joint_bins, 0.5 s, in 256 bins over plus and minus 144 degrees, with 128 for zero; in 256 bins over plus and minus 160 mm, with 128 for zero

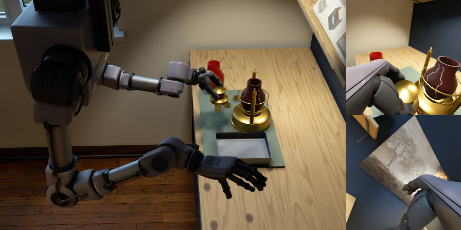R joints -11 2 130 156 42 -163, 505 -221 301, 65 -25 -72, 72 -12 69, 96, tips 15 -12 123, 26 105 124, 5 106 125, -16 106 122, -40 102 103. L joints -21 17 109 -27 -53 115, 417 426 153, 63 -12 -77, -19 -98 0, 39, tips 15 -19 124, 23 -73 125, 5 -74 125, -12 -43 56, -28 -39 52. Torso joints 571. Base. Camera 430 -1086 1230, -10 78 -62, 99 11 -2

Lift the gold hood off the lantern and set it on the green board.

128 128 128 128 128 128 255 128 128 128 128 128 128 128 128 128 128 128 128 128 128 128 129 125 113 117 140 139 64 128 128 128 128 128 128 128 128 128 128 128 128 128 128 128 128 128 128 128
